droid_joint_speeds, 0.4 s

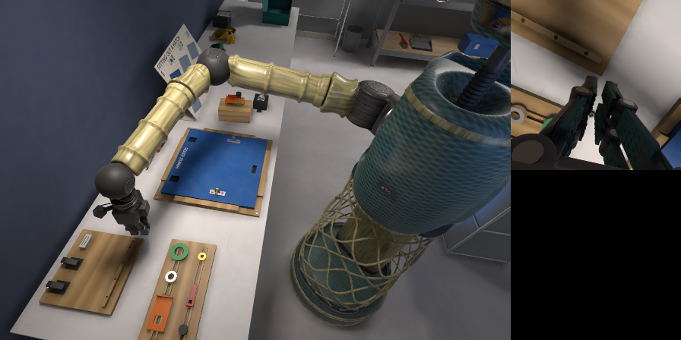R joints 99 51 75 86 -84 -82 68, 843 -371 101, 2 0 -100, -56 -83 -1, 10. Torso joints 674. Base. Camera 828 136 873, -41 -49 -77, -81 59 5

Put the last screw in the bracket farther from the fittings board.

[0.07, 0.52, -0.01, 0.58, -0.10, -0.05, -0.17, 1.00, 0.001, 0.000, 0.000, 0.000]
